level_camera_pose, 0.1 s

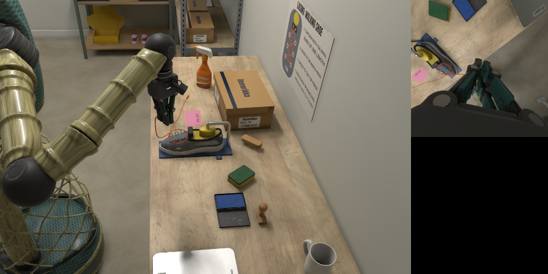R -103 686 935, 3 100 -2, -75 1 -66, 4. Base. Camera 1032, 2 63 77, 100 -4 0
R474671484503600498425501434004 B500500500

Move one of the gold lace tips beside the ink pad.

R473671469503600496425500434000
